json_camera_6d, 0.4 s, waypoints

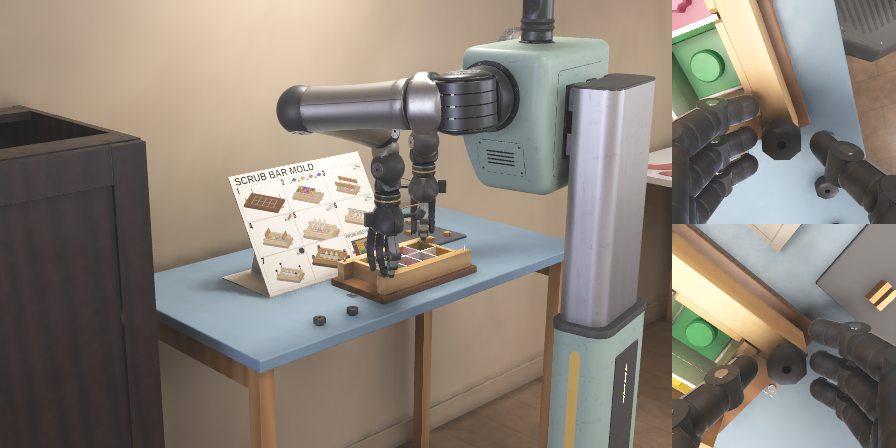R 225 15 2468, 2 96 29, 6 -29 95, 34, tips 0 -27 145, 23 25 147, 0 25 146, -23 25 147. L 116 97 2192, 0 96 29, 32 27 -91, 35, tips 0 27 145, 23 -25 146, 0 -26 147, -23 -25 147. Base. Camera 1638, -1 -96 -28
{"right": {"position": [0.225, 0.015, 2.468], "rotation": [-0.998, -0.002, 0.064, 0.062, -0.295, 0.954], "gripper": 0.034, "thumb": [0.000, -0.027, 0.145], "index": [0.023, 0.025, 0.147], "middle": [0.000, 0.025, 0.146], "ring": [-0.023, 0.025, 0.147]}, "left": {"position": [0.116, 0.097, 2.192], "rotation": [0.947, -0.095, 0.308, 0.322, 0.271, -0.907], "gripper": 0.035, "thumb": [0.000, 0.027, 0.145], "index": [0.023, -0.025, 0.146], "middle": [0.000, -0.026, 0.147], "ring": [-0.023, -0.025, 0.147]}, "base": [0.000, 0.000, 0.000]}

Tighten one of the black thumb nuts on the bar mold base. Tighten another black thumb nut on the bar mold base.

{"right": {"position": [0.225, 0.015, 2.469], "rotation": [-0.993, -0.016, 0.114, 0.113, -0.291, 0.950], "gripper": 0.023, "thumb": [0.000, -0.021, 0.145], "index": [0.023, 0.020, 0.147], "middle": [0.000, 0.021, 0.146], "ring": [-0.023, 0.020, 0.147]}, "left": {"position": [0.116, 0.098, 2.192], "rotation": [0.962, -0.081, 0.260, 0.273, 0.274, -0.922], "gripper": 0.024, "thumb": [0.000, 0.022, 0.145], "index": [0.023, -0.021, 0.146], "middle": [0.000, -0.020, 0.147], "ring": [-0.023, -0.019, 0.147]}, "base": [0.000, 0.000, 0.000]}
